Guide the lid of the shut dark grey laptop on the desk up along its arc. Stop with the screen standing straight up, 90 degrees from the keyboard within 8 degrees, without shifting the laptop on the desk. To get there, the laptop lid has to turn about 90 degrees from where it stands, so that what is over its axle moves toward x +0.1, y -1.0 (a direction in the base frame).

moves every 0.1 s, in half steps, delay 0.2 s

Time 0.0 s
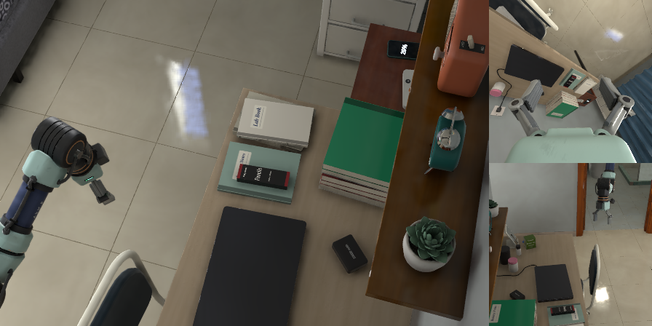C559 R422807425509597523458482589096e377781354

hold
B502501499
B506502496
B512504491
B518507487
B524510483
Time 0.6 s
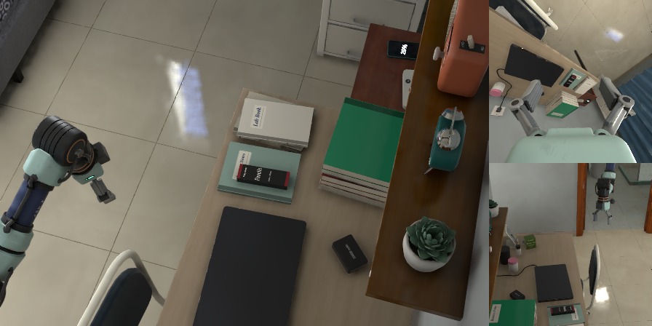C559 R424807428509597523459482590096e378781356

B530511479
B536513474
B541515471
B545517468
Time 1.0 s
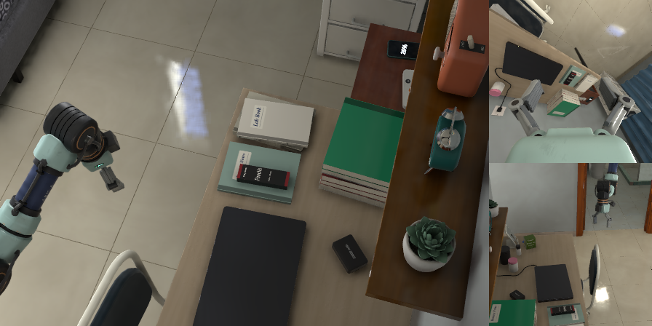C559 R429807435511597523464482592096e379781367

B549518465
B554519462
B558520459
B562522456
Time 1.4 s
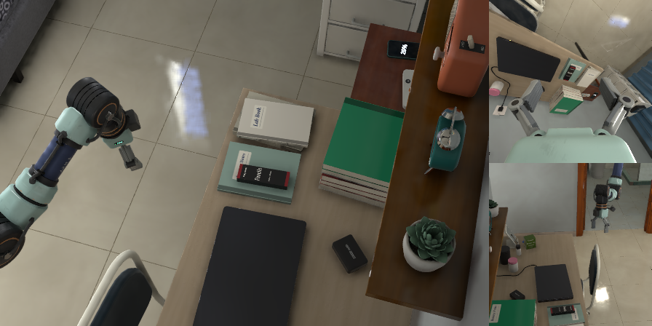C559 R440807449513597522474482595096e383781386

B565523454
B566523454
B568523452
B569524451
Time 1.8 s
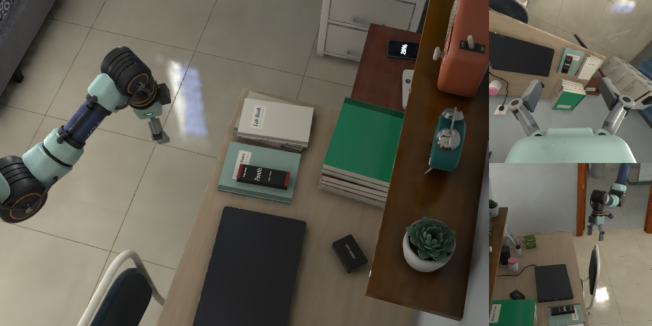C559 R457807465516597520487482598096e392781411

B570524450
B569524451
B571524450
B569524452
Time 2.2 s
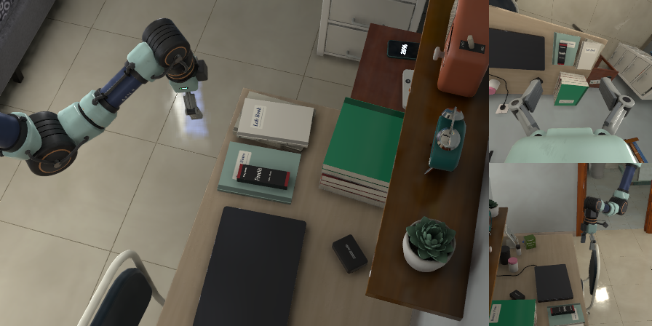C559 R477807480518597517501482598096e405781436

B569524451
B566523453
B564522455
B561521457
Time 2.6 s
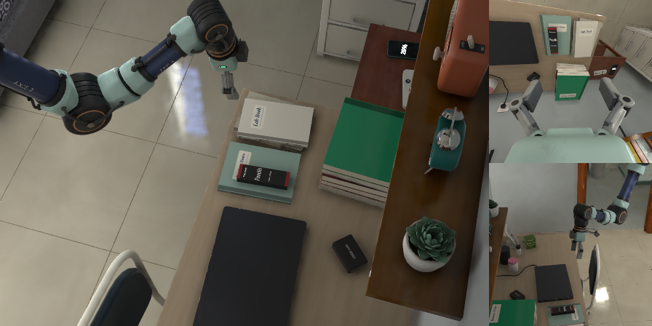C559 R498807492521597514515482597096e421781458

B558520459
B553519462
B549518465
B544516468
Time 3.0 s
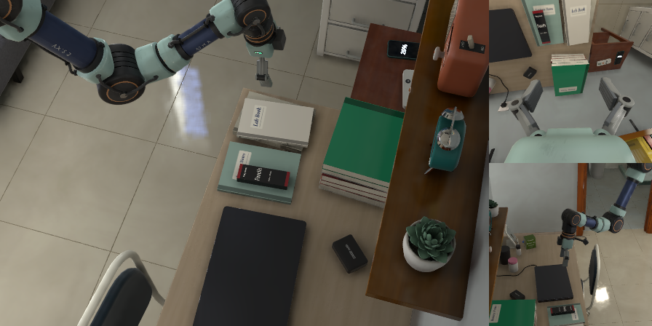C559 R518807499522597512527482595096e437781475

B539514472
B534513476
B527511481
B521508485
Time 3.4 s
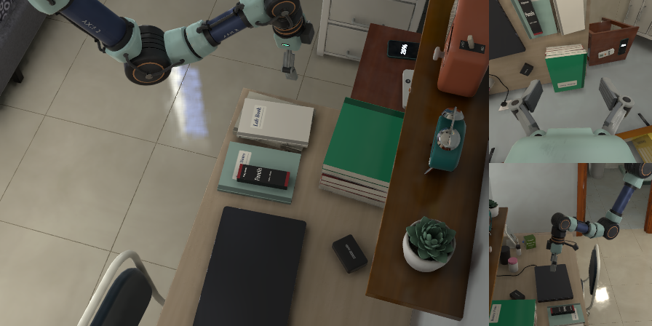C559 R533807503523597510536482592096e449781486

B515506489
B510504493
hold
hold
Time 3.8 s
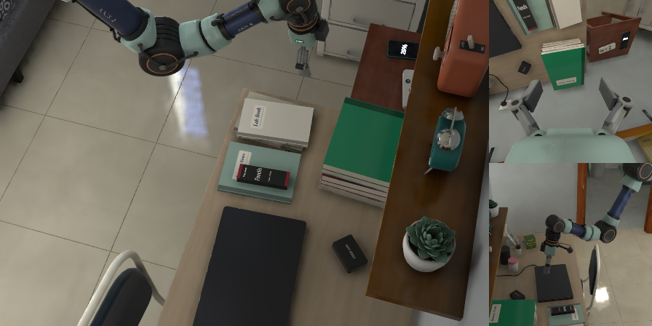C559 R538807504524597509538482591096e454781490

hold
hold
hold
R499500498
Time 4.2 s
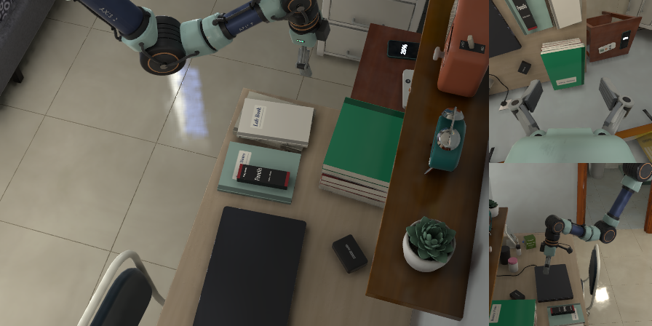C559 R538807504524597509538482591096e454781490

R499504492503506501500
R497510477507516501500
R494516464509528501500
R492520447513542501500
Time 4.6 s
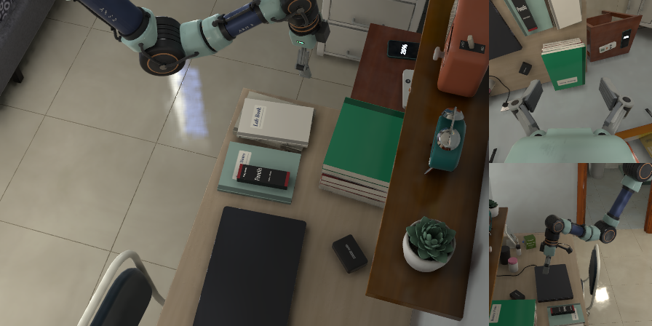C559 R538808502523597510543481588096e454781489

R486526434519552503500
R480532420523564504500
R473536412526574505500
R464538405530584505500
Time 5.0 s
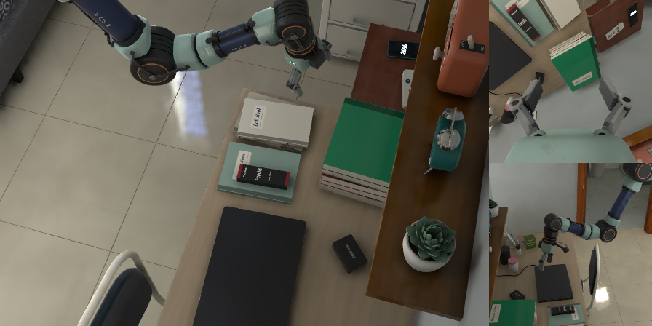C559 R535814488526596513573472563096e448784483

R455538400535592505500
R445540397539600506500
R439538397543606506500
R431536399546612507500
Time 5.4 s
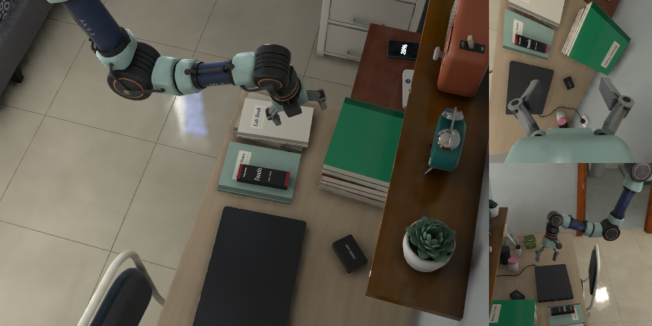C559 R524823464534592519594469484096e437788477

R426534407550614506500
R418532410554620504500
R416526420555618503500
R412522426560620499500
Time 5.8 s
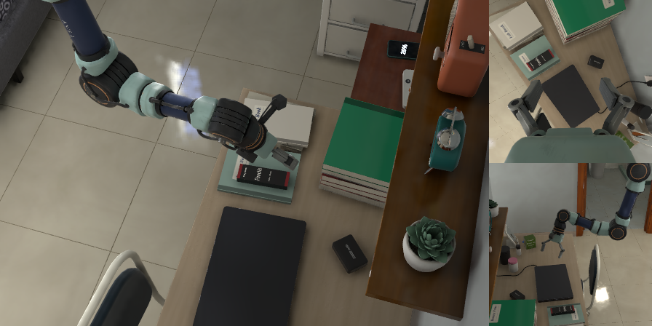C559 R511829446545587520557489418096e422791477

R414518436561616497500
R415514446561610495500
R421510454557604492500
R427506463556598490500
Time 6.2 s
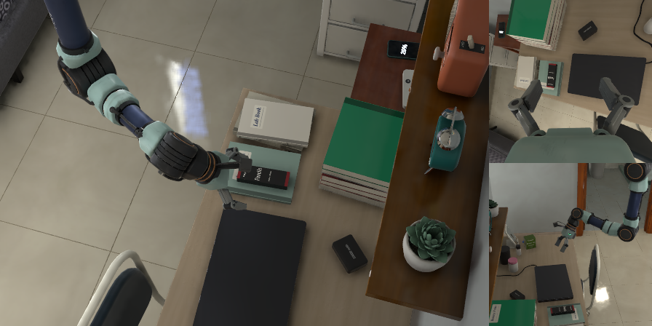C559 R492833431561578512476533409096e411792486

R431504468553592487500
R437502472549582487500
R444500479544572486500
R452498483539562484500
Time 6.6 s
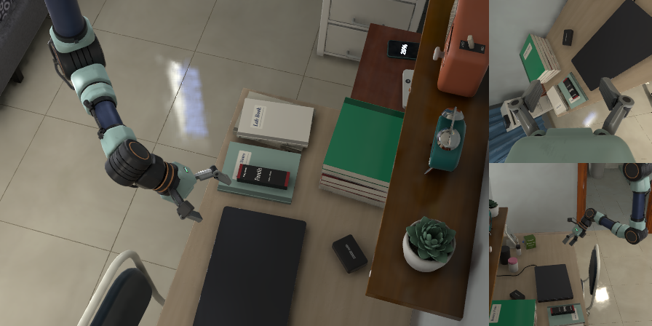C559 R477834424571570497434565462096e407791497

R461498488533552485500
R470498490523538488500
R478498494517528493500
R488500496509516496500
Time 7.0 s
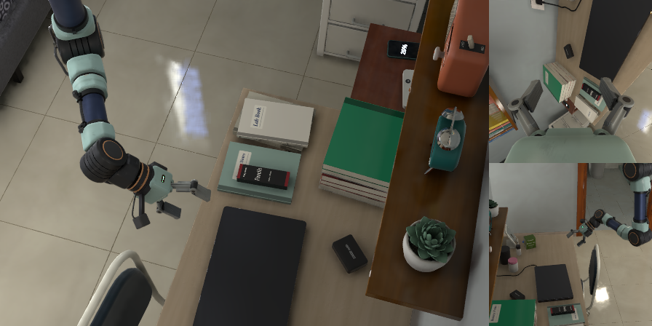C559 R468833421575565486435576506096e408790504

R497500499504506498500
R500500500
hold
hold
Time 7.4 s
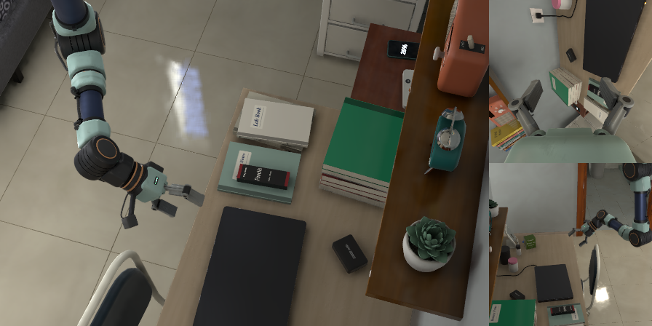C559 R466833420575564483437577515096e408789505

R500512500500500500460
R500524500500500500460
R500526500500500500460
R500522500500500500460
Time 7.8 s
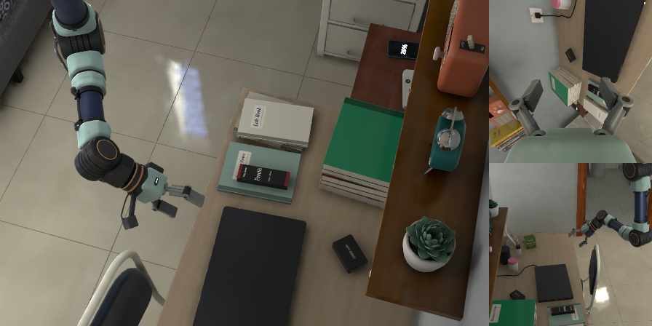C559 R466836420575564483437577514088e408789505

R500520500500500500460
R500518500500500500463
R500512500
hold
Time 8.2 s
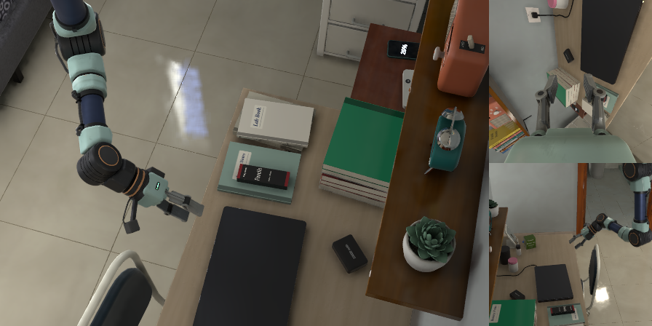C559 R466840420575564483437577514025e408790504

hold
hold
R500502500
R500510500e500510500
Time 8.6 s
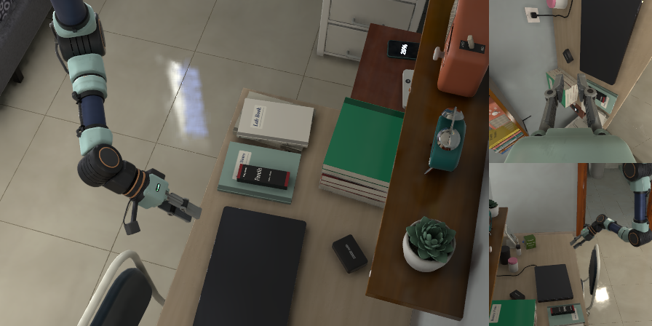C559 R466841420575564483437577514025e408790504

R500520500e501520502
R500528500e501532502
R500538500e501540502
R500546500e500544500
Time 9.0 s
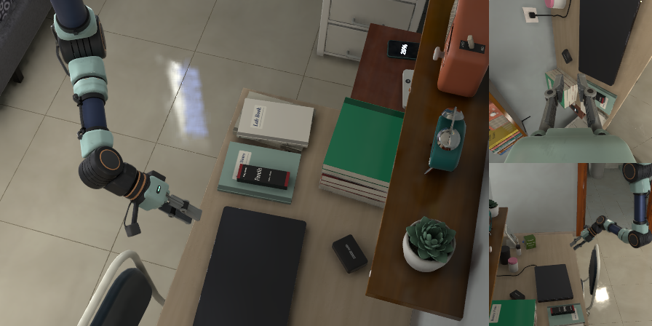C559 R466845420575564483437577514025e408793504

R500554500e499544498
R499554498e499544498
R499546498e500542500
R500538500e499540503
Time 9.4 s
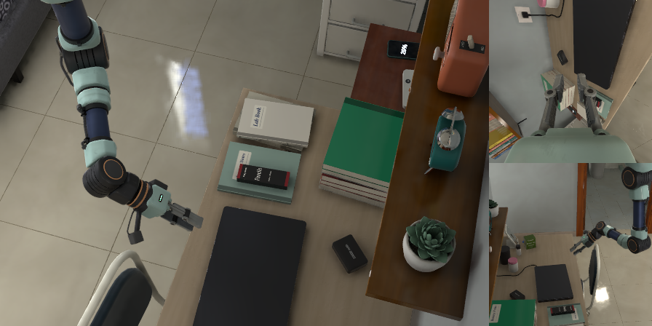C559 R466856420575564483437577514025e408803504

R500538500e499540503
R500544500e499542503
R500542500e499542503
R500540500e499540503
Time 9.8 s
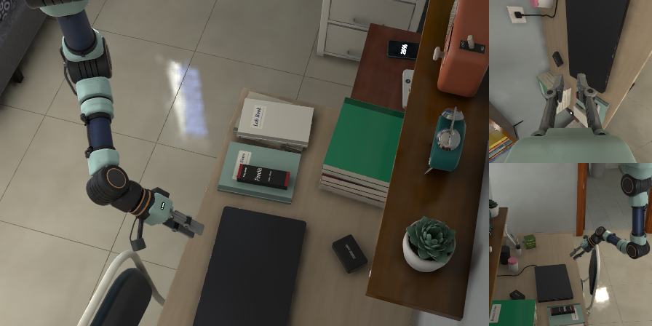C559 R466866420575564483437577514025e408812504

R500540500e499540503
R500542500e500542500
R500540500e499542503
R500540500e499542503
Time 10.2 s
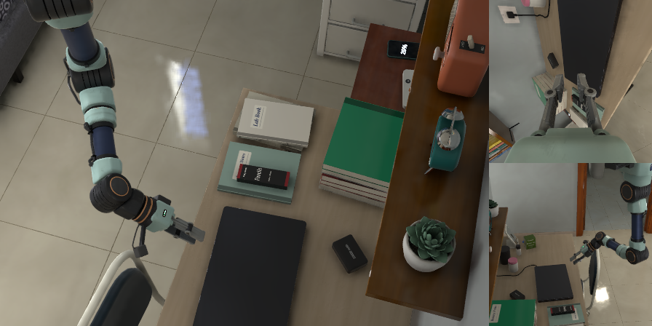C559 R466873420575564483437577514025e408821504

R500542500e499542503
R500540500e501542502
R500544500e500542500
R500542500e500540500
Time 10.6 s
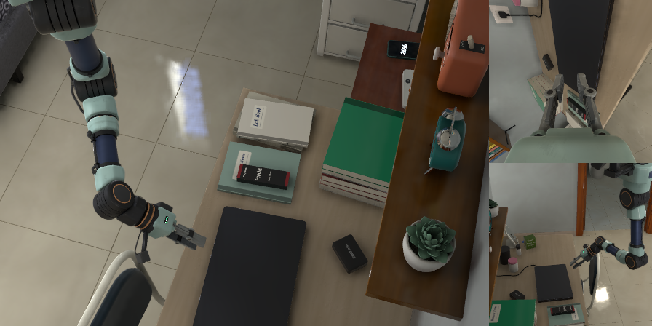C559 R466883420575564483437577514025e408830504

R500538500e499540503
R500542500e499542503
R500542500e501542502
R500536500e499542503
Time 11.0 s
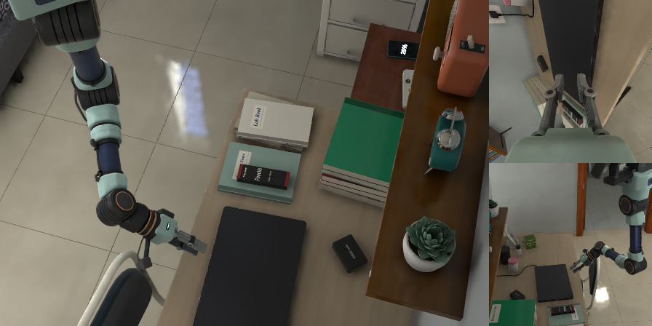C559 R466891420575564483437577514025e408839504

R500522500e499536503
R500512500e499522503
hold
hold
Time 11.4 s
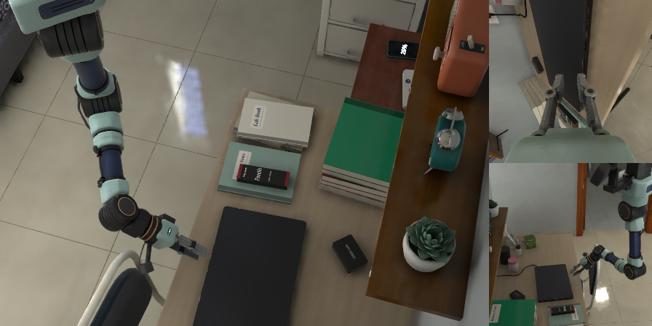C559 R466896420575564483437577514025e408846504

R500502500
hold
hold
R507522501
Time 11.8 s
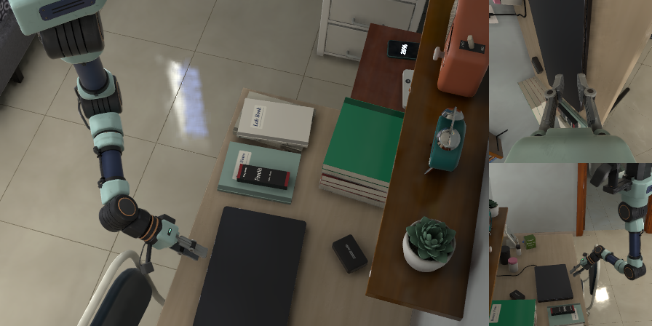C559 R466897420575564483437577514025e408846504

R514542503
R519548505498502501500
R517546506
R509530505
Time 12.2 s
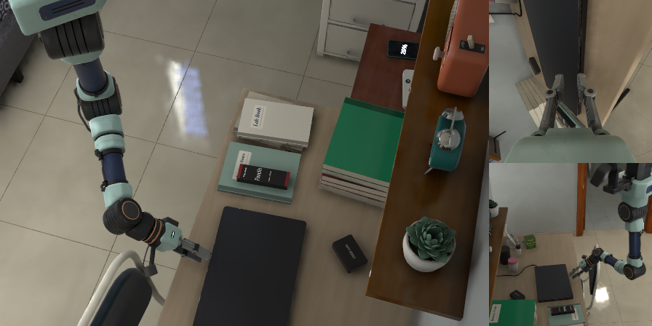C559 R469903421575564483437577514025e407846503

hold
hold
hold
R506502500
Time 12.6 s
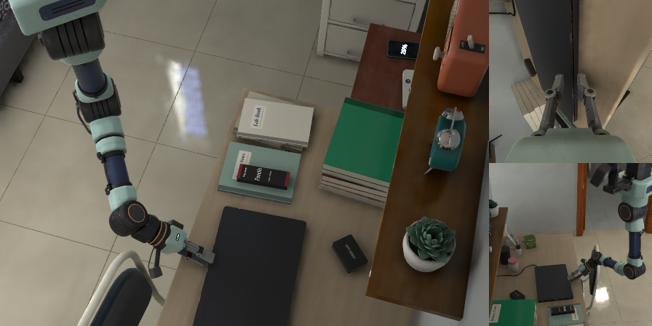C559 R470907421574564482437577514025e407846502

R510504498
R509504496
R506502498
R506500498
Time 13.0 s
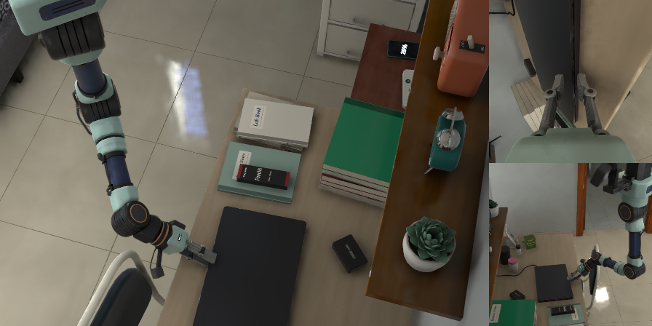C559 R472908421574564482437576515025e407847501

hold
R504500498
hold
hold
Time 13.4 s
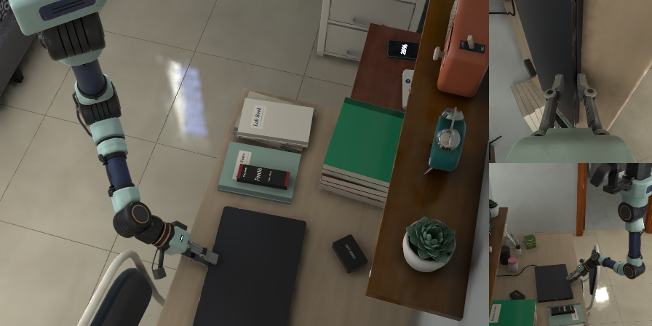C559 R473908421574564482437576514025e407847500

hold
R502500499
hold
R504500498
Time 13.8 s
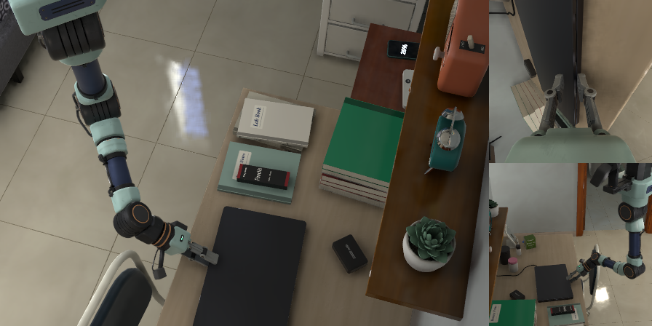C559 R473908421574564482437576514025e407847500

hold
hold
R504498500
R506496500
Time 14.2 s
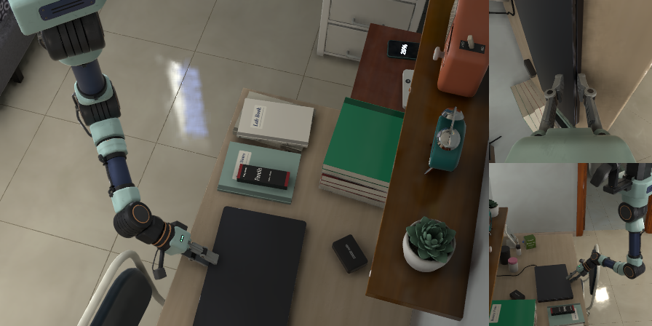C559 R473908421574565482437576514025e407847500

hold
R506496498
R506496498
R506494498
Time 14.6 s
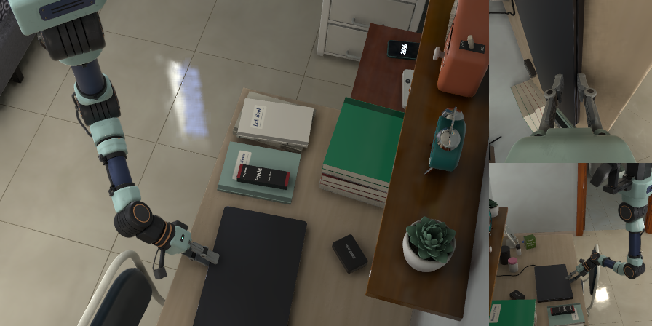C559 R473907421574565482437576515025e407847500

R504492498
R504492498
R504492498
R504492498
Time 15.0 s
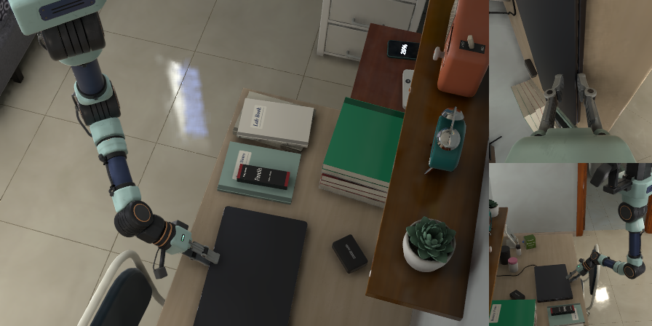C559 R473906421574565482437576515025e407847500

hold
hold
hold
R504492498498500496500
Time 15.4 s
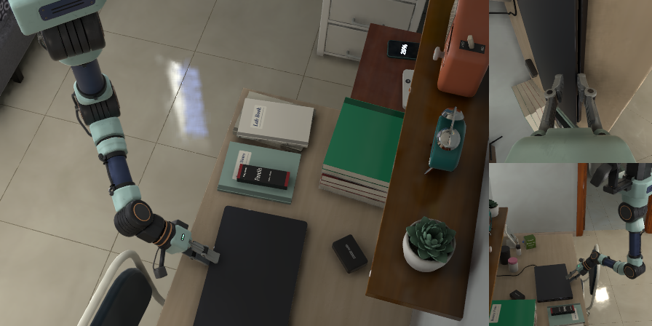C559 R473906421574565482437576515025e406847500

R504486498
R504480498498500494500
R504478498499500492500
R504474498498500490500
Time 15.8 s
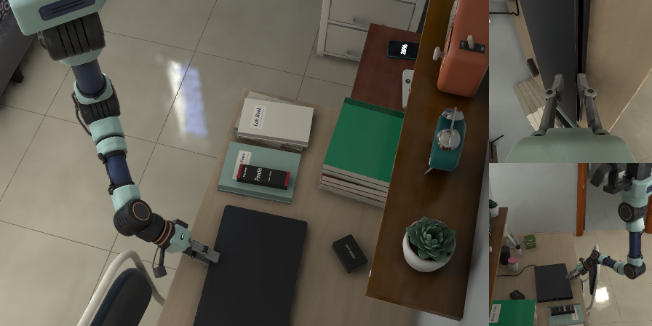C559 R473904421575563482438577514025e406846501

R504468498497500488500
R504464498495500487500
R504464498497500486500
R506464498497500488500
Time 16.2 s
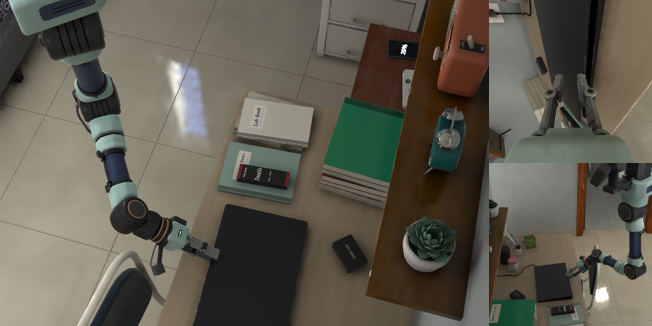C559 R474896421581556481445583512025e406846503

R506466498497500488500
R504480500
R503494501498500496500
hold
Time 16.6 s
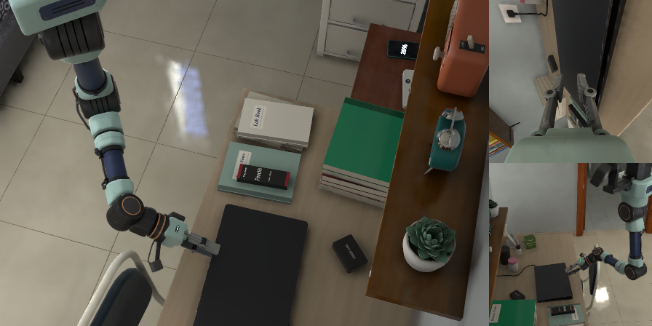C559 R475891420584551480451586512025e407846504

hold
R496512521
R490526539
R484540535
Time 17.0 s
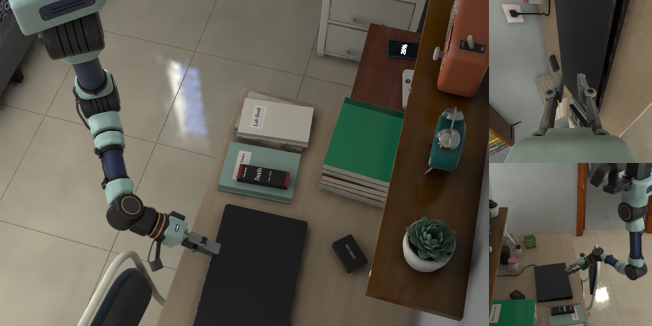C559 R474892423584550480451587511025e406845506

R484546513
R490544502
R496538502
R504528498
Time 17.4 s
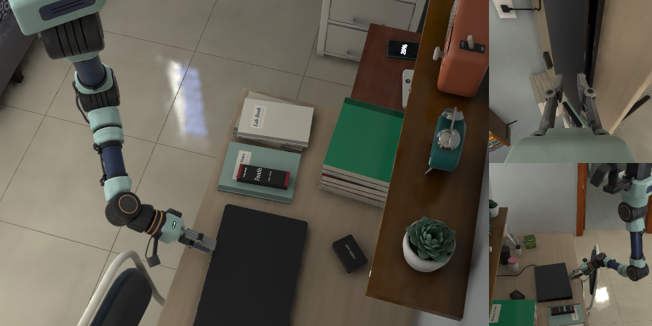C559 R472902426584550480452587511025e406845508

R507518497
R506508498
hold
R500500500
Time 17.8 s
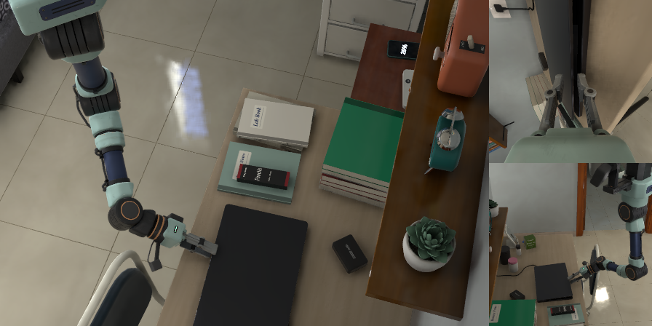C559 R473905426584550480451587511025e407846506

hold
hold
R506500498
R510500498
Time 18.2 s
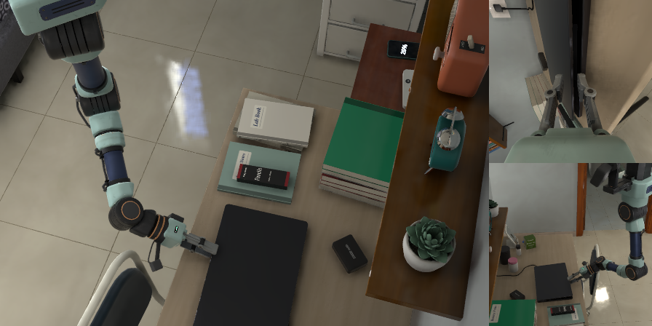C559 R473905426584550480451587511025e406846506

R512500497
R508500499
R506498498
R502496499
